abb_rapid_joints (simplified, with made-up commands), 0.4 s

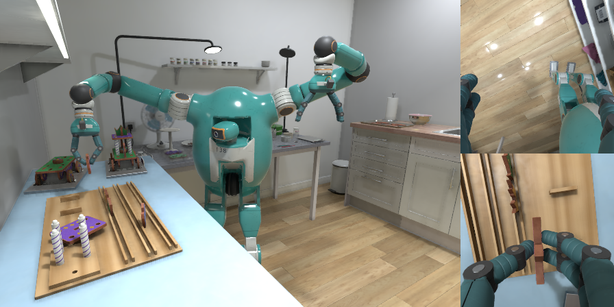R joints 79 116 -76 108 112 -65 71, 382 -500 155, 24 10 -97, 45 -89 2, 4, tips 0 -10 145, 12 11 147, -12 11 147. L joints 138 99 -99 121 -57 100 -41, 316 314 299, 0 0 -100, 0 -100 0, 126, tips 0 75 145, 12 -74 147, -12 -74 147. Torso joints 477. Base. Camera 1284 19 414, -97 -2 -25, -2 100 0
T_ROB_R: MoveAbsJ [79.2,116.4,-76.3,107.8,111.7,-65.4,71.0], v10, fine, tool0;
T_ROB_R: g_MoveTo 3.6;
T_ROB_R: Set_thumb [0.0,-9.9,145.3];
T_ROB_R: Set_index [11.5,10.9,146.6];
T_ROB_R: Set_middle [-11.5,10.8,146.7];
T_ROB_L: MoveAbsJ [138.4,98.9,-98.9,120.9,-57.0,99.6,-40.8], v10, fine, tool0;
T_ROB_L: g_MoveTo 126.1;
T_ROB_L: Set_thumb [0.0,75.1,145.4];
T_ROB_L: Set_index [11.5,-74.0,146.6];
T_ROB_L: Set_middle [-11.5,-74.0,146.6];
Set_torso [476.9];
Set_base [0.0,0.0,0.0];

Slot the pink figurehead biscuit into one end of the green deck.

T_ROB_R: MoveAbsJ [82.1,128.0,-85.7,104.6,117.3,-65.5,55.7], v300, fine, tool0;
T_ROB_R: g_MoveTo 0.0;
T_ROB_R: Set_thumb [0.0,-3.3,141.9];
T_ROB_R: Set_index [11.5,5.1,144.8];
T_ROB_R: Set_middle [-11.5,5.2,144.0];
T_ROB_L: MoveAbsJ [138.6,99.0,-98.8,120.9,-56.9,99.8,-40.7], v10, fine, tool0;
Set_base [0.1,0.1,0.0];
